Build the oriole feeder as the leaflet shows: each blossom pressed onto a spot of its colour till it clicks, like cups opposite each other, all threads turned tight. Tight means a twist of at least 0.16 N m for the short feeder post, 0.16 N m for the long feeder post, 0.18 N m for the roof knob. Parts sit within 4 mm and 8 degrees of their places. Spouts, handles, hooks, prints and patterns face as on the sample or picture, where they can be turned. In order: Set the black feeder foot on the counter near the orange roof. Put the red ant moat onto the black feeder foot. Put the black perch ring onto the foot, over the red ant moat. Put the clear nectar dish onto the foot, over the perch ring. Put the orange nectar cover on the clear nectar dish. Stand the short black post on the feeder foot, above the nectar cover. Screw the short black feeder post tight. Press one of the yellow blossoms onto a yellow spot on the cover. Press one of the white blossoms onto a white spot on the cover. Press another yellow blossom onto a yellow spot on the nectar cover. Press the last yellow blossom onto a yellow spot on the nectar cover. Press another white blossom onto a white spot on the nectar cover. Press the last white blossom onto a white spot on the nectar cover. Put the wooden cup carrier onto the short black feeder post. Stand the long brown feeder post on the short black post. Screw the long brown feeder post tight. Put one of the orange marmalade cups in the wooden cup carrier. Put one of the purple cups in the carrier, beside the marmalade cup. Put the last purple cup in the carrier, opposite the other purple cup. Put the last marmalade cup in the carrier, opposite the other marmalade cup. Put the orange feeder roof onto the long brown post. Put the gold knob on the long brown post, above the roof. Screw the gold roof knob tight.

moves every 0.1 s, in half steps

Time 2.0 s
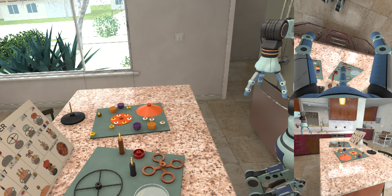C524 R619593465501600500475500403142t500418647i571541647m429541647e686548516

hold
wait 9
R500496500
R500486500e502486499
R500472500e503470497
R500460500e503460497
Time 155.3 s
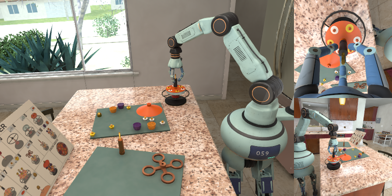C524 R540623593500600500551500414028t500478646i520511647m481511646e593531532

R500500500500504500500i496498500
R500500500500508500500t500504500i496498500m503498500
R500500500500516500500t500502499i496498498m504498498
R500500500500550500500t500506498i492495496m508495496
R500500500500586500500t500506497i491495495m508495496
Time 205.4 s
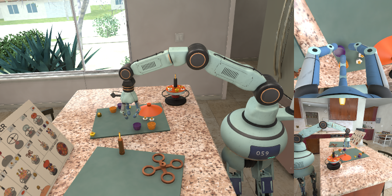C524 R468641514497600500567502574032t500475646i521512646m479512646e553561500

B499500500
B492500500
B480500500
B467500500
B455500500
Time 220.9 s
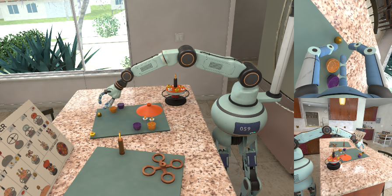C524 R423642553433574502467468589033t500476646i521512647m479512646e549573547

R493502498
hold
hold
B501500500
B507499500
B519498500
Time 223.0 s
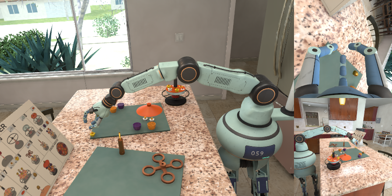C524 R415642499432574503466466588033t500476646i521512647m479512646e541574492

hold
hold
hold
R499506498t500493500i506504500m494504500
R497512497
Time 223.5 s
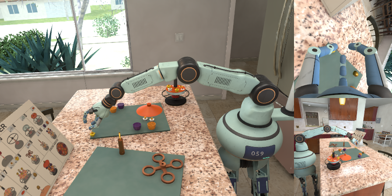C524 R415643498432574503466466588035t500474646i522513647m478513646e541574492

R497516497i505503500m495503500
R498516499499498502500
R499510498
R500502500500500500500
hold
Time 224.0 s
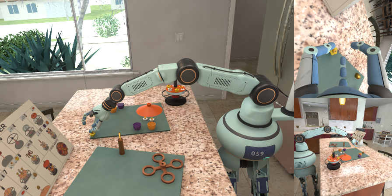C524 R414645498432573502466466588046t500469646i527516647m473516646e540576492

R500500500
hold
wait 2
R500512500
R501526502
R501536502
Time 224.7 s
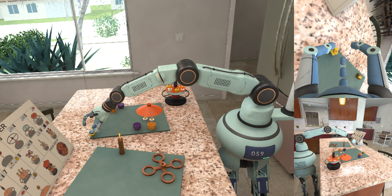C524 R414648498432573502466466588046t500469646i527516647m473516646e540577492

R502536499
R502530499
R500520500
R500510500
R500504500
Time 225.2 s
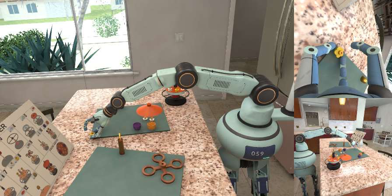C524 R415655498432573502466466588046t500469646i527516647m473516646e539581492

hold
hold
Rt500506501m504497501
hold
Rt500507501
Rt500506500m505497501
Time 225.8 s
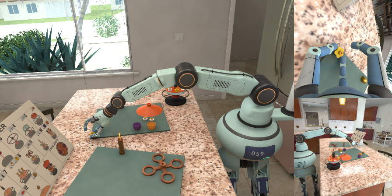C524 R415655498432573502466466588039t500476647i527516647m477513648e539581492

Rm505497500
Rt500504499m505497500
Rt500505498m507496498
Rt500506497
Rt500507497m505495498
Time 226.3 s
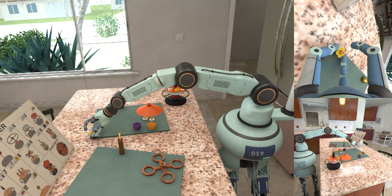C524 R415655498432573502466466588035t500479646i527516647m480514648e539581492

Rt500507497
hold
hold
R502484499
R507466502500498500500
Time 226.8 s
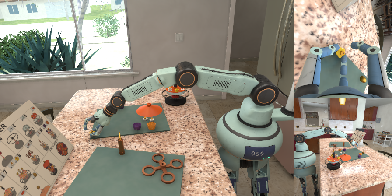C524 R415653498432573502466466588035t500480646i527516647m480515649e539580492

R533456507501494498500
R562454512502488493500
R583460516504484491500
R599472520504482491500
R605484520504480491500
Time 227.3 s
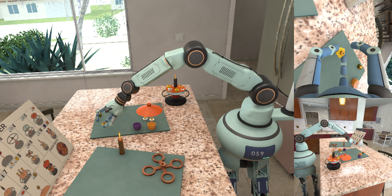C524 R435643501436577495453466581035t500480646i527516647m480515649e549556494

R608486521504480491500
R609488519503478489500
R607488519501478489500
R605488520502478491500
R605488520502478491500
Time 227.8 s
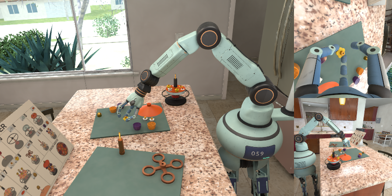C524 R464639507443581485435468569035t500480646i527516647m480515649e565537497

R607488519502478491500
R609490519500478492500
R608490521500478494500
R605488524500478494500
R602488531500476494500
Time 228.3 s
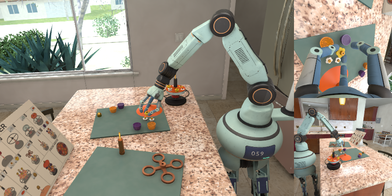C524 R493636512451584475421470554035t500480646i527516647m480515649e580526501

R601488540498476494500
R596488552498476494500
R588488560498476494500
R583488572499476496500
R579488580497476497500
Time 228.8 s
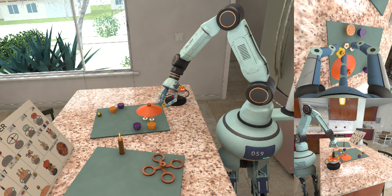C524 R518632528460584464411473536035t500480646i527516647m480515649e591521509

R575488583497476497500
R573490581497476497500
R573490583498478499500
R574488585498478499500
R573488583496478499500
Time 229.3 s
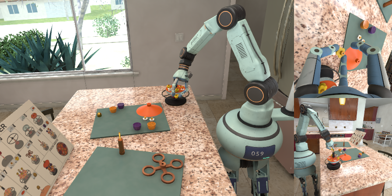C524 R538629550469583454405474517035t500480646i527516647m480515649e597522522

R574488585496476499500
R572490586496476499500
R572490584496478499500
R573490583494478502500
R572488584494478502500
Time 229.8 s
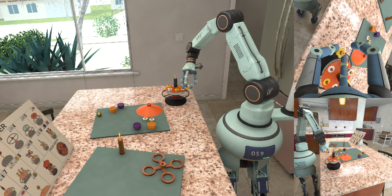C524 R557625572478580444404473499035t500480646i527516647m480515649e601528539

R561488584492478502500
R548488582493476504500
R515490567493478504500
R481490549493480504500
R449498531493482504500
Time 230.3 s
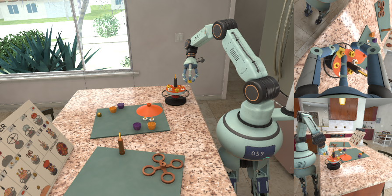C524 R562622590487575435407468481035t500480646i527516647m480515649e601541555

R435506519495486504500
R453518509497492503500
R476524505498496501500
R494516500
hold
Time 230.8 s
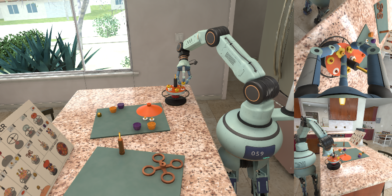C524 R554626591491573432409467477035t500480646i527516647m480515649e594550560

R500500500
hold
hold
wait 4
R496500514501500504500
R492500529500502506500
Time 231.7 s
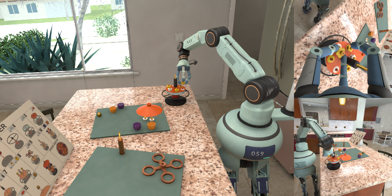C524 R553625593489573433409465477035t500480646i527516647m480515649e594551560

R491508540500504506500
R489514541500504506500
R492520523
R498524507
R500520500
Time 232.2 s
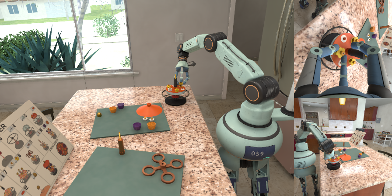C524 R551630600485573433410462479035t500480646i527516647m480515649e594559566

R500514500
R500508500
hold
hold
hold
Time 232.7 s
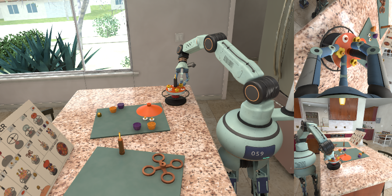C524 R551632600485573433410462479035t500480646i527516647m480515649e594560566

Rt500495499m495503500
Rt500495498m496502499
Rm496502499
Rt500492500m495502499
Rt500490502m495501500
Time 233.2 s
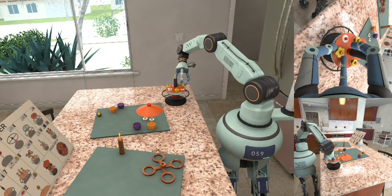C524 R551632600485573433410462479044t500472644i527516647m474517648e594560566

Rt500492502m496500499
hold
Rt500499501
hold
Rm499500500
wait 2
R500486500t500505500i495497500m505497500
R500474500504498499500
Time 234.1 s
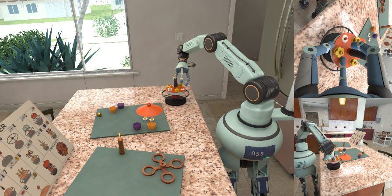C524 R551630600485573433410462479048t500467647i526515647m472517647e594560566

R500474500510498499500t500505500
R499480498516496499500t500505500i497498500m505497500
R498484499525494499500t500503499i496498499m504497499
R498488499529492500500t500507497i490494496m510494496
R499490498533490499500t500503499i496498498m504498498
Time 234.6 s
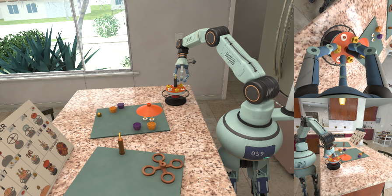C524 R551626600488584446411467468030t500475646i519511646m480512646e594549559

R499492498532490497500t500506498i494496497m507496497
R498494499532490497500t500498502i506503502m496502502
R498496501534490496500
R498496499534490495500
R497498497532490495500
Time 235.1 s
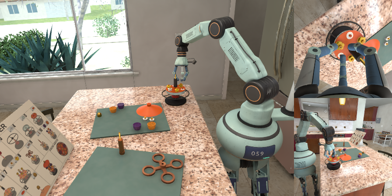C524 R551625601495596474414482452031t500476647i521512646m480511646e594536546

R497502497532490495500
R498504499530490496500
R498510499526492495500
R500516500519496495500
R498522501510498497500
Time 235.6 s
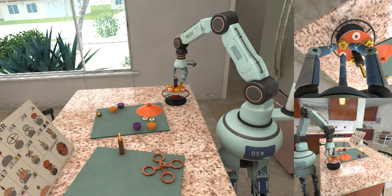C524 R550627601500600498418499443033t500475647i521512646m479512646e594530536

R500522500504498499500
R500516500
hold
hold
hold
Rt500505500i496498500m504498500
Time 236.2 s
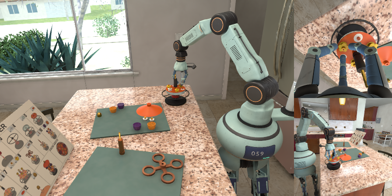C524 R550630601500600500418500442033t500475647i521512646m479512646e593530536

hold
Rt500505500
Rt500505500i496498500m504498500
Ri496498500m504498500
Rt500501500i499499500m501500500
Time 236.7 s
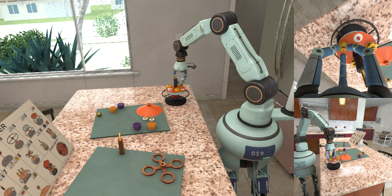C524 R550630601500600500418500442020t500483647i516509646m484509646e593530536

Rt500504498i495497498m505497498
Rt500501500i501500500m500499500
Rt500504498i496498498m504497498
Rt500506498i493496497m507496497
R500502500t500498501i500500501m499501501
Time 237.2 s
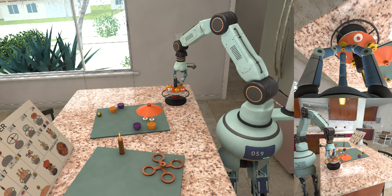C524 R550630601500600500418500442010t500488645i512507644m489506645e593530536

R500508500m497502502
R500514500
R500514500
R500516500
R501522502i502502502
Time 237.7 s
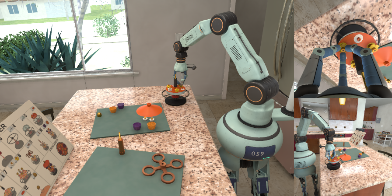C524 R550632601500600500418500442014t500484647i513507645m487507645e593531536

R501524502m498502502
hold
Ri503503503m497503503
hold
Ri503503504
hold
Ri504504504m496504504
R501522502t500505500i498500502m502500502
R501516502i498499501m503499501
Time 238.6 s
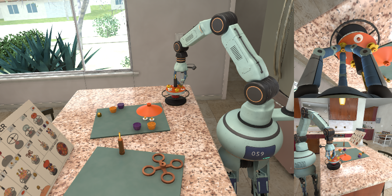C524 R550632601500600500418500442012t500486647i513507646m488506646e593531536

R501512502t500506500i497499501m503499501
R501506502t500501499i496498500m505498500
R501504502i500501500
hold
R501506502500500500500t500509497i491496496m508496496
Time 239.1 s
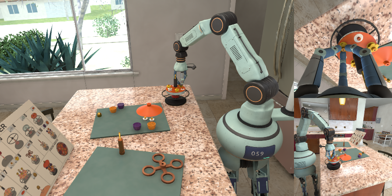C524 R550631601500600500418500442010t500487647i513507647m491506647e593530536

Rt500514494i483491491m514491490
Rt500518491i478488486m520488486
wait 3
R500502500
R500500500
R500500500
Rt500514493i482489488m516491489
Rt500509495i487492492m511494493
Rt500505498i492495496m506497497
hold
hold
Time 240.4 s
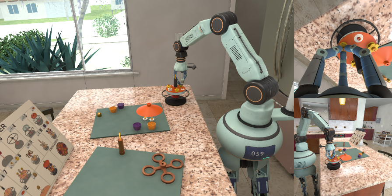C524 R550631601500600500418500442007t500489647i512507647m491505646e593530536

R500492500
R500484500t500507496i490494494m508496495
R500486500t500505497i493496496m505498497
Rt500504499i495497498m504497498
Rt500504498i495497497m505496497
Rt500502501i499500502m501499502
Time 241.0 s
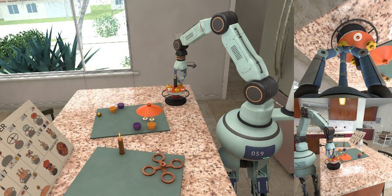C524 R550629601500600500418500442000t500493645i507504645m494504645e594530536

Rt500503501m501499502
Ri498499501m502498501
Ri495497500
Rt500505498i495497498m505496497
Rt500506497i494496496m507495496
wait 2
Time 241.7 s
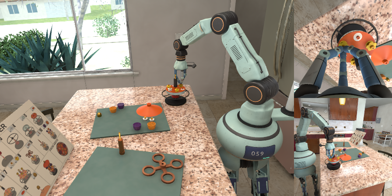C524 R550629601500600500418500442000t500493647i507504647m494504647e594530536

Rt500503498i497498498m504497497
R500502500t500494499i504502499m496502499
Rt500485499i511507499m487507499
Rt500484500i513508500m485508500
hold
R500498500t500495500
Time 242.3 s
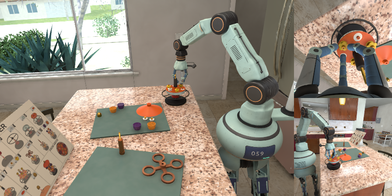C524 R550629601500600500418500442030t500477647i520511647m480511647e594530536

R500496500
R500494500
R500486500
R500474500
R500452500
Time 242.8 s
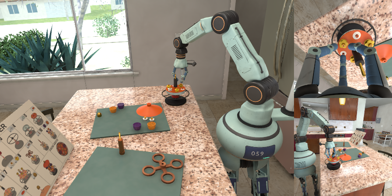C524 R550624601500600500418500442032t500476647i521512647m479512647e594529535

R500424500
R499402498
R496394495500498500500
R486408481500492500500
R473436464500484500500
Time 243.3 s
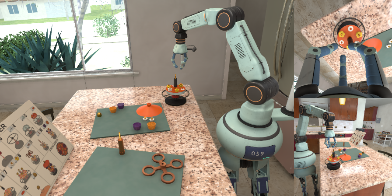C524 R548600598500600501421500439033t500476647i521512647m479512647e598524529

R458470446499474498500
R446508428499468498500
R442534419498466501500
R442548419498464501500
R442552421500464500500
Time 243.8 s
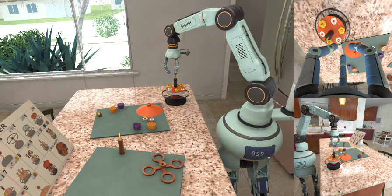C524 R534605578501600500443500418033t500476647i521512647m479512647e594522519

R442554421500464500500
R443552423498466501500
R443552423498466501500
R444552420501466502500
R444552420501464502500
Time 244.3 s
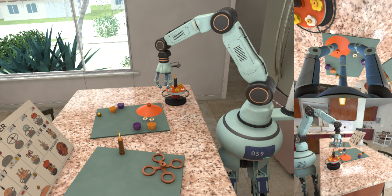C524 R518620556501600501473501404033t500476647i521512647m479512647e586524512

R444552420498464501500
R442552421498466501500
R443552423500466500500
R446550426500468500500
R451554431498470501500
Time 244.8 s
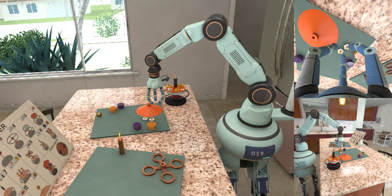C524 R503634535501600500505500400033t500476647i521512647m479512647e574530506

R458556441499474502500
R470550459501482502500
R483542478501490502500
R495528491
R499512498498498501500
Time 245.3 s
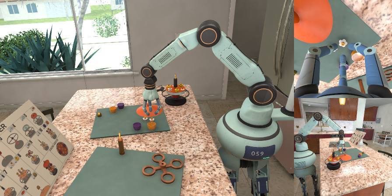C524 R497645527501600500517500402033t500476647i521512647m479512647e567536503

hold
hold
hold
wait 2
R500510500
R498520501
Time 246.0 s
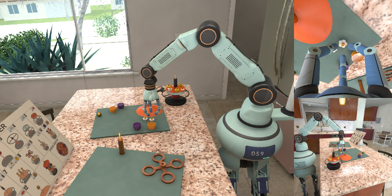C524 R498647527501600500518500402033t500476647i521512647m479512647e566537503

R498532501
R498538501
R500532500
R500522500
R500510500
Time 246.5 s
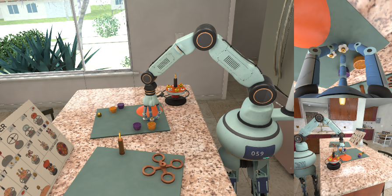C524 R497654527501600500518500402033t500476647i521512647m479512647e563540504

hold
hold
Rt500505500i495497500m505497500
hold
Rt500505500m505497500
Rt500505500i495497500m505497500
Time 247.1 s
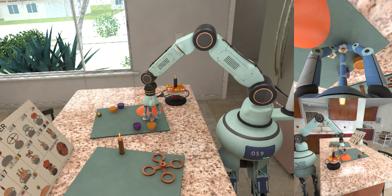C524 R497654527501600500518500402022t500481647i516510647m484510647e563540504

Rt500505500i495497500m505497500
Rt500505500i495497500m505497500
Rt500505500i494497499m506497499
Rt500501500i497498499m506497499
Rt500506497i491495495m509495495
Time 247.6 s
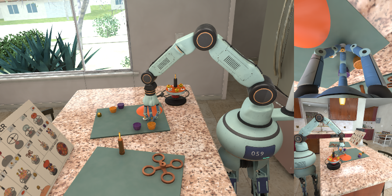C524 R497654527500600500518500402014t500485648i513507648m487507648e563540504

Rt500512493i484491490m516491490
Rt500517490i478488485m522487485
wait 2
R500504500
hold
R500500500
R503492503
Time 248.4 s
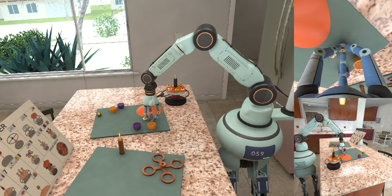C524 R497654527500600500518500402014t500485647i513507648m487507648e563540504

R508484506
R525474516502502499500
R549466532
R567464545500502500500
R578466555
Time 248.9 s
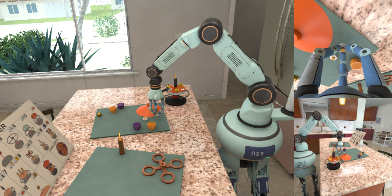C524 R507647534500600500517500401014t500485647i513507648m487507648e571533506

R582468556500502500500
R585468559499504498500
R585468559
R583470559501502498500
R585470559
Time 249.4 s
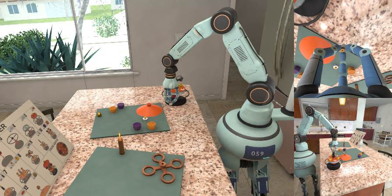C524 R530638550500600500514500401014t500485647i513507648m487507648e586523510

R585470557502502499500
R585470557500504500500
R585470559499504498500
R580468563
R571466567501502498500
